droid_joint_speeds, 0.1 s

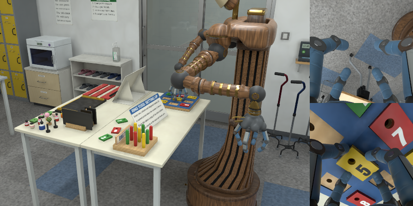R joints 51 91 -131 118 69 -55 -104, 516 -266 808, -1 -1 -100, -100 4 1, 77, tips 0 -48 179, 24 0 179, 0 49 179, -47 0 178. L joints 71 80 92 105 -79 -90 -10, -225 738 995, 0 0 -100, 97 -23 0, 80, tips 0 49 179, 49 0 179, 0 -50 179, -50 0 179. Torso joints 387. Base. Camera -314 2165 1755, 37 -85 -37, -92 -40 1

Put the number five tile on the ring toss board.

[0.00, -0.02, -0.01, -0.02, -0.01, 0.00, 0.00, 0.68, 0.000, -0.040, 0.010, 0.040, 0.000, 0.020, 0.010, 0.070, 0.020, -0.060, 0.000, 0.020, 0.00, 0.00, 0.00, 0.00, 0.00, 0.00, 0.00, 0.59, 0.000, 0.000, 0.000, 0.000, 0.000, 0.000, 0.000, 0.000, 0.000, 0.000, 0.000, 0.000, 0.000, 0.000, 0.000, 0.00]
